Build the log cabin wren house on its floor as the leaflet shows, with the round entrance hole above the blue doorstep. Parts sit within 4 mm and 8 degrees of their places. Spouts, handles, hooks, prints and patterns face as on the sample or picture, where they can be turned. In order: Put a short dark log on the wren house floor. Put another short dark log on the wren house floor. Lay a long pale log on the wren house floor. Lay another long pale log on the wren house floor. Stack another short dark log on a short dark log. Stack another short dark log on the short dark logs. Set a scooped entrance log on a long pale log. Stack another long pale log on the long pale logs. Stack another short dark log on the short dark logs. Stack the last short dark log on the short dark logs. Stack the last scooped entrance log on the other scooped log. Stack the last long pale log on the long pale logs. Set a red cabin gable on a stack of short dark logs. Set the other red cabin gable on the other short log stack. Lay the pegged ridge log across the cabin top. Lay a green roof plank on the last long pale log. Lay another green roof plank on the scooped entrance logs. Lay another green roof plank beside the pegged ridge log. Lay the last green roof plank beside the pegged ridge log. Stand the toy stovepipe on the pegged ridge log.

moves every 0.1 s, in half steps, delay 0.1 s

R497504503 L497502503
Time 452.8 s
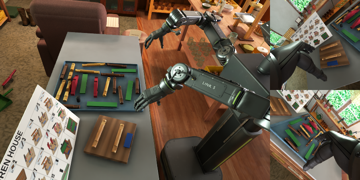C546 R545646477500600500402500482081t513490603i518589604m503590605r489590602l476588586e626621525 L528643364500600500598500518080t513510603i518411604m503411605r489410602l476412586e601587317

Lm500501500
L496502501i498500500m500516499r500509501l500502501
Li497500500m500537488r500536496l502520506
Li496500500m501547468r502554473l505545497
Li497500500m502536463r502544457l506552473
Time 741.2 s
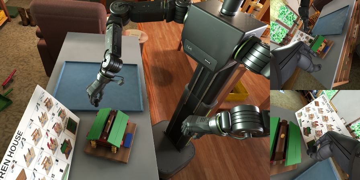C546 R474666380500600500424500435008t513525604i513554605m505537555r492535549l482533544e493598471 L562635327498600497584501447017t512482604i512440605m506464562r492466555l482467550e656585312

R580498416e515512402
R567506432e516512415
R549510450
R535512467
R520510483
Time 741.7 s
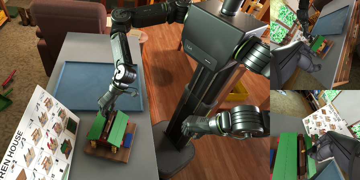C546 R488666365500600500424500435008t513525604i513554605m505537555r492535549l482533544e495600455 L562635327497600497584501447017t512482604i512440605m506464562r492466555l482467550e656585312

hold
hold
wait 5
R499500504
hold
hold
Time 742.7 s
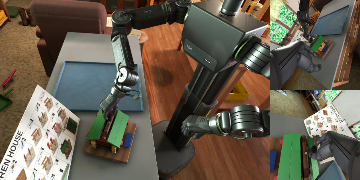C546 R489667363500600500424500435008t513525604i513554605m505537555r492535549l482533544e496601452 L562635327497600497584501447017t512482604i512440605m506464562r492466555l482467550e656585312

hold
hold
R503508503500500503500
R501514501499500504500
R501516501
R501514501
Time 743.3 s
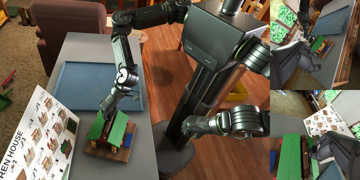C546 R489668363499600500424499435008t513525604i513554605m505537555r492535549l482533544e496601452 L562635327497600497584501447017t512482604i512440605m506464562r492466555l482467550e656585312

R501512504500500503500
R501512504
R501512504
R501512504
R501514504
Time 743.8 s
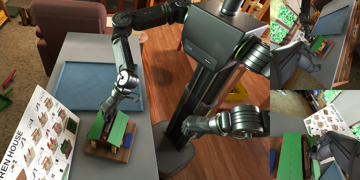C546 R489670363498600500424498435008t513525604i513554605m505537555r492535549l482533544e497603451 L562635327497600497584501447017t512482604i512440605m506464562r492466555l482467550e656585312

R501516504
R500516503
R500514503
R501510504
R501506504t501505499i501495499m500501499r500501499l500501500
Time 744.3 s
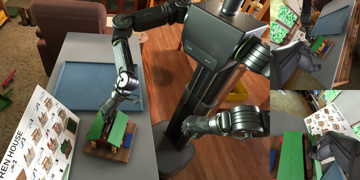C546 R489673362498600500424498435008t513525604i513554605m505537555r492535549l482533544e497605451 L562635327497600497584501447017t512482604i512440605m506464562r492466555l482467550e656585312

Rt500502500i500498500m500501500r500500499
Rt500499500i500501500m500499500r500499500l500499500
Rt500499500i500501500m500499501r500499501l500499500
Rt500498500i500502500
Rt500497500i500502500
Rt500494500i500506500m500500501r500500501l500500501
Rt500493500i500506500m500500504r500500503l500500502
